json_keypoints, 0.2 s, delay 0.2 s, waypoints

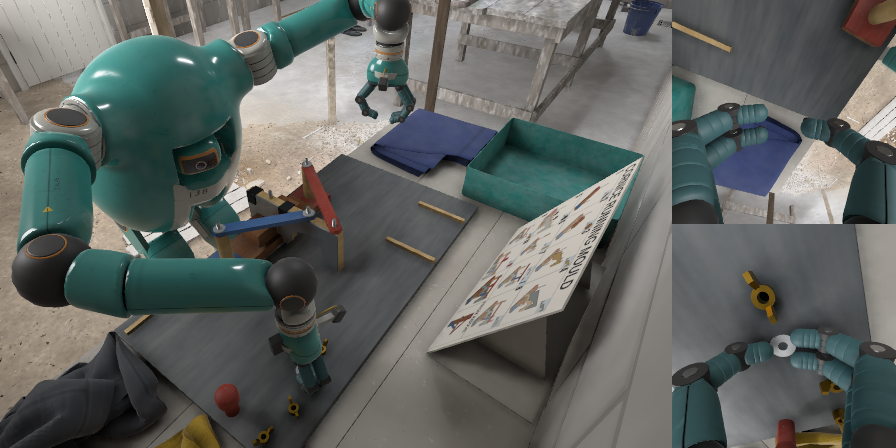R 599 -220 11, -1 0 -100, 94 -35 -1, 14, tips 0 -18 129, 12 14 130, -12 13 130. L 428 305 204, 0 -1 -100, -94 -35 1, 28, tips 0 24 129, 12 -22 131, -12 -22 131. Base. Camera 871 -473 686, -45 59 -67, 81 59 -2
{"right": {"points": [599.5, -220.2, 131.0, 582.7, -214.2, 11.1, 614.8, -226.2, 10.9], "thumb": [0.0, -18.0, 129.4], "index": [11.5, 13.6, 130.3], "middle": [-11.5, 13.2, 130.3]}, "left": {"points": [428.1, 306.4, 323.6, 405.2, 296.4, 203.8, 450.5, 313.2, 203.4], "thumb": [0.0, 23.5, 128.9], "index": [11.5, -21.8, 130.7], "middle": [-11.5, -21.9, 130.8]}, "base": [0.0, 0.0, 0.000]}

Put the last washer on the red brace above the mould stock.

{"right": {"points": [598.9, -219.6, 134.0, 589.3, -216.7, 14.0, 608.1, -223.6, 14.0], "thumb": [0.0, -14.8, 127.9], "index": [11.5, 10.6, 129.3], "middle": [-11.5, 10.2, 129.4]}, "left": {"points": [428.3, 306.4, 323.6, 405.1, 296.2, 203.8, 450.9, 313.2, 203.5], "thumb": [0.0, 22.7, 128.8], "index": [11.5, -22.0, 129.9], "middle": [-11.5, -21.2, 130.0]}, "base": [-0.1, -0.5, 0.000]}
